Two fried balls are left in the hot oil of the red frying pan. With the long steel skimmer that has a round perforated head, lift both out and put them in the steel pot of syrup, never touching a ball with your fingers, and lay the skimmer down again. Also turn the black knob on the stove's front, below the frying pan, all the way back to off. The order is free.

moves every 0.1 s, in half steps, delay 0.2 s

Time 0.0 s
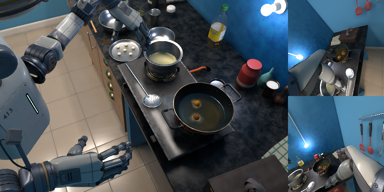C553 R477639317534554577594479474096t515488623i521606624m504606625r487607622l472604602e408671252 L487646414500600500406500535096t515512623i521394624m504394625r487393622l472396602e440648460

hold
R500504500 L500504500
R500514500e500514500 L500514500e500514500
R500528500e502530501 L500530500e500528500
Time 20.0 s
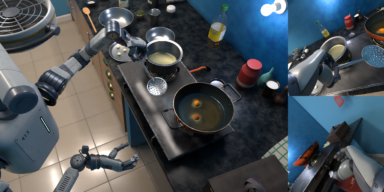C553 R487748362569515571571502430045t515517625i521577625m504577625r487577621l472579609e409739285 L499705460508599489417500444000t518466607i519447609m506456564r490459557l479459551e428706460

L597458495515514506500m500499499
L606466494515514506500
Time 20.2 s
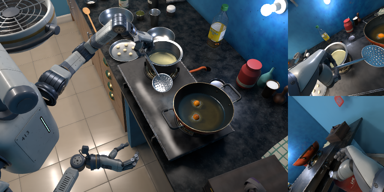C553 R487748362569515571571502430045t515517625i521577625m504577625r487577621l472579609e409739285 L507699459505600493415501448000t518466607i519447609m506456563r490458556l478459551e434696461

L608470495516516504500
L608470495516516504500e562392461
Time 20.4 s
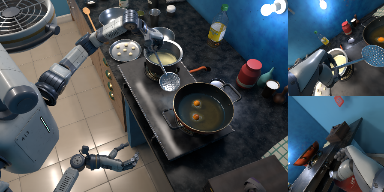C553 R487748362569516571571502430045t515517625i521577625m504577625r487577621l472579609e409739285 L515696459502600497413501451000t518466607i519447609m506455563r490457556l478458551e437690461

L609470497516516504500
L599474496516514504500
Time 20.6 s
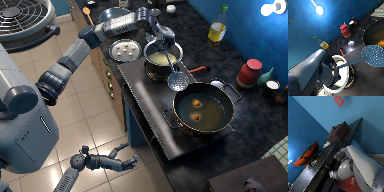C553 R487748362569516571571502430045t515517625i521577625m504577625r487577621l472579609e409739285 L530692459499600504409501458000t518466607i519446609m506455562r490457556l478458551e446671457

L585476498514512503500
L565482499510510502500
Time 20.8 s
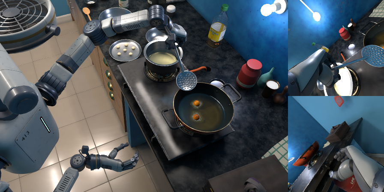C553 R487748362569516571571502430045t515517625i521577625m504577625r487577621l472579609e409739285 L538690458497600508408500462000t518466607i519446609m506455562r490457556l478458551e451666453

L546488499507508499500
L526496500504504500500
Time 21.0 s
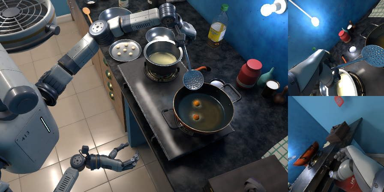C553 R487748362569516571571502430045t515517625i521577625m504577625r487577621l472579609e409739285 L548687458495599513406500466000t518466607i519447609m506455562r490457556l478458551e462658439

hold
L503500499501500498500
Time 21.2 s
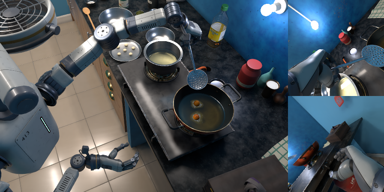C553 R487748362569516571571502430045t515517625i521577625m504577625r487577621l472579609e409739285 L551686458496599515405501468000t518466607i519447609m506455562r490457556l478458551e466658435

hold
L499500502
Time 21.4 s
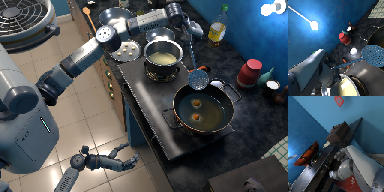C553 R487748362569516571571502430045t515517625i521577625m504577625r487577621l472579609e409739285 L551687457496599515405501468000t518466607i519447609m506455562r490457556l478458551e466658434

hold
L500502496503500499500
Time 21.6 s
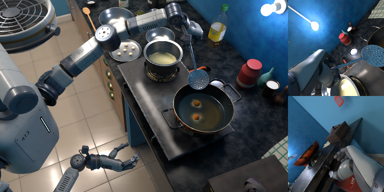C553 R487748362569515571571502430045t515517625i521577625m504577625r487577621l472579609e409739285 L551686458496599515405502468000t518466607i519447609m506455562r490457556l478458551e466658435

L501504487509500499500
L502508475518500499500
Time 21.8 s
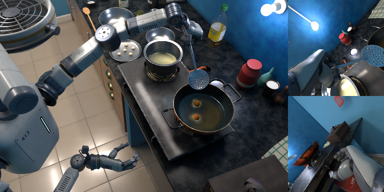C553 R487748362569516571571502430045t515517625i521577625m504577625r487577621l472579609e409739285 L551687458496599516405502468000t518466607i519447609m506455562r490457556l478458551e466658435

L503514462527498498500
L502524460528498496500
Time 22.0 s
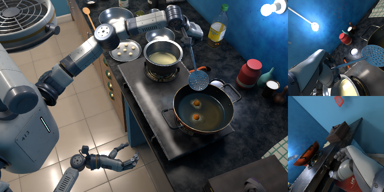C553 R487748362569516571571502430045t515517625i521577625m504577625r487577621l472579609e409739285 L552687455497597522405504468000t518466607i519447609m506455562r490457556l478458551e464658437

L502534464520498498500
L500546474511500500500
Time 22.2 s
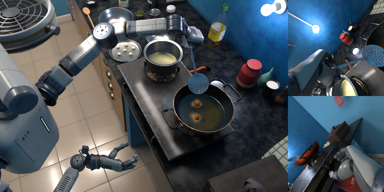C553 R487748362569516571571502430045t515517625i521577625m504577625r487577621l472579609e409739285 L552689452498595531406508468000t518466607i519447609m506455562r490457556l478458551e464658437

L499556480500500500500
L498556484488500502500t500487492i504518486
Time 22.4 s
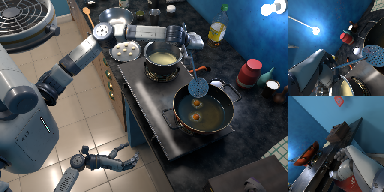C553 R487748362569516571571502430045t515517625i521577625m504577625r487577621l472579609e409739285 L552694448498593537406511468000t518466607i519447609m506455562r490457556l478458551e463659438

L499550482480500502500
L498546473473500502500
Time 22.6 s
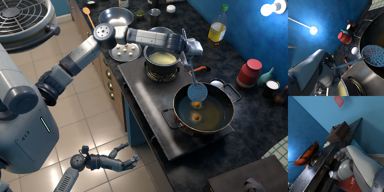C553 R487748362569516571571502430045t515517625i521577625m504577625r487577621l472579609e409739285 L552701446498594534406509468000t518466607i519447609m506455562r490457556l478458551e463661439

L498544469471500503500
L502540464470504500500
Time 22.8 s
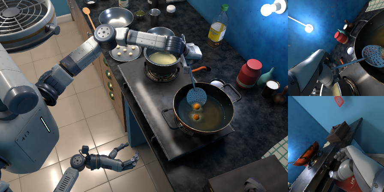C553 R487748362569516571571502430045t515517625i521577625m504577625r487577621l472579609e409739285 L551706443497597525406505467000t518466607i519447609m506455562r490457556l478458551e463662440

L510538459471510497500e501506503
L514536456473512497500e504500495
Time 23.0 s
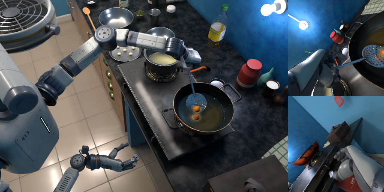C553 R487748362569516571571502430045t515517625i521577625m504577625r487577621l472579609e409739285 L552711439496599514405501468000t518466607i519447609m506455562r490457556l478458551e463664441

L515530454474510500500e509500489
L506524453473506502500e511500489
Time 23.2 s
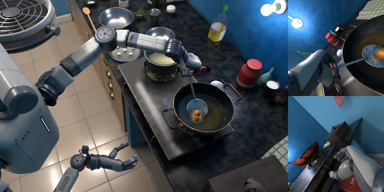C553 R487748362569516571571502430045t515517625i521577625m504577625r487577621l472579609e409739285 L553714435498600507404500471000t518466607i519447609m506455562r490457556l478458551e463664441

L498518454469502507500e506500492
L491510459468500509500e503504497
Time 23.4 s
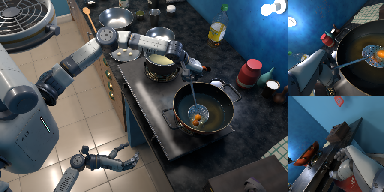C553 R487748362569516571571502430045t515517625i521577625m504577625r487577621l472579609e409739285 L554718428497600495403496474000t518466607i519447609m506455562r490457556l478458551e465664439

L490506468468500510500e503508499
L494502482470500509500e505510498
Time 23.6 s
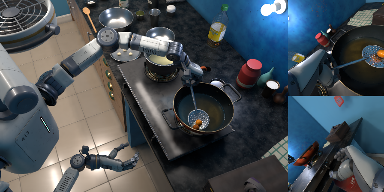C553 R487748362569516571571502430045t515517625i521577625m504577625r487577621l472579609e409739285 L553719425494599486404491475000t518466607i519447609m506455562r490457556l478458551e465664439

L500500500475500507500e507508494
L504496512483500504500
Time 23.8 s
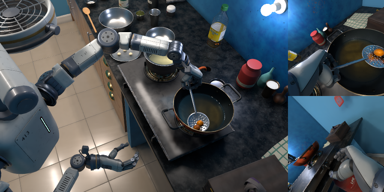C553 R487748362569515571571502430045t515517625i521577625m504577625r487577621l472579609e409739285 L552719421490595472404483477000t518466607i519447609m506455562r490457556l478458551e466665438

L507492520
L507492520497498501500
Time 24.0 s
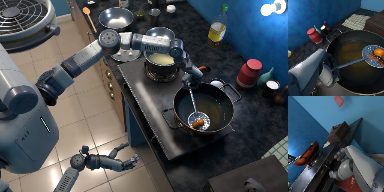C553 R487748362569515571571502430045t515517625i521577625m504577625r487577621l472579609e409739285 L553719422488593466404480478000t518466607i519447609m506455562r490457556l478458551e467666437

L505494515
L502496510500500500500
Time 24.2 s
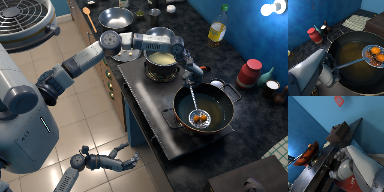C553 R487748362569516571571502430045t515517625i521577625m504577625r487577621l472579609e409739285 L553718423488593465405480478000t518466607i519447609m506455562r490457556l478458551e467667437

hold
hold
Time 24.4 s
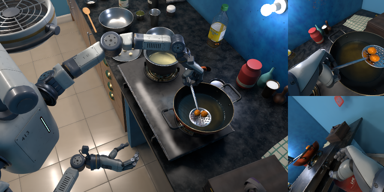C553 R487748362569516571571502430045t515517625i521577625m504577625r487577621l472579609e409739285 L554718425488593465405479478000t518466607i519447609m506455562r490457556l478458551e468667436

hold
L499496502
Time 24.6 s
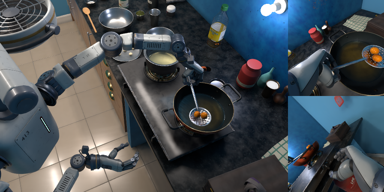C553 R487748362569516571571502430045t515517625i521577625m504577625r487577621l472579609e409739285 L554718425488593465405479478000t518466607i519447609m506455562r490457556l478458551e468667436

L498492504
L494488510500498500500
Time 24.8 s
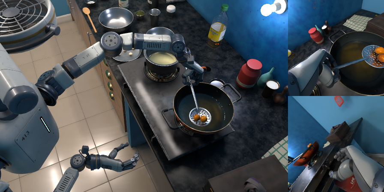C553 R487748362569516571571502430045t515517625i521577625m504577625r487577621l472579609e409739285 L554718425488593465405479478000t518466607i519447609m506455562r490457556l478458551e468667436

L488484519499496502500
L481480531499494502500
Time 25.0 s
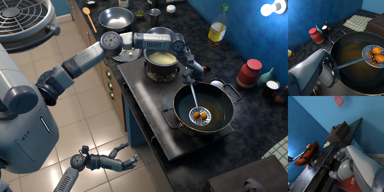C553 R487748362569516571571502430045t515517625i521577625m504577625r487577621l472579609e409739285 L553716426488593465405479477000t518466607i519447609m506455562r490457556l478458551e468667437

L474476541500492500500e471484529
L463474554499488502500
